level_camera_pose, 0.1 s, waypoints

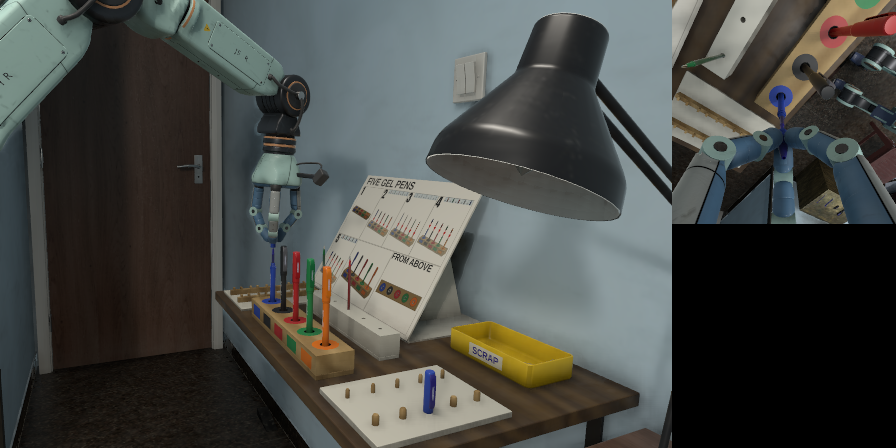R -112 146 926, -6 100 0, -83 -5 -56, 4, tips 0 -10 146, 8 5 147, -9 5 146. Base. Camera 309, 0 13 99, 100 -2 0
R472537482494600500417495444004t500500500i500500500m500500500 B500500500

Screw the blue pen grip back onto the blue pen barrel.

R472539481495600500417496444000t498512494i489492493m515490490
